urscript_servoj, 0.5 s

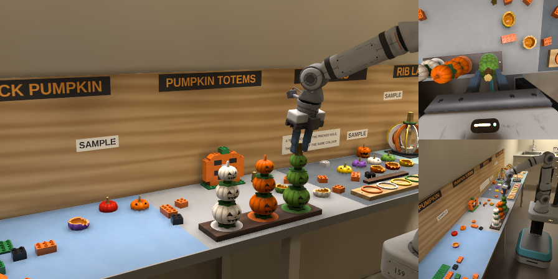R joints 66 -2 118 -6 54 28, 212 -388 1012, 0 -21 -98, -100 2 0, 33. Torso joints 385. Base. Camera 1152 578 1334, -52 -82 -22, -84 54 1
servoj([1.1505, -0.0346, 2.0517, -0.1075, 0.9370, 0.4956])
rq_move(178)
set_torso([0.385])
set_base([0.000, 0.000, 0.0000])

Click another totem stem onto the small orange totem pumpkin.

servoj([1.1658, -0.0188, 1.9593, -0.0883, 1.0333, 0.4546])
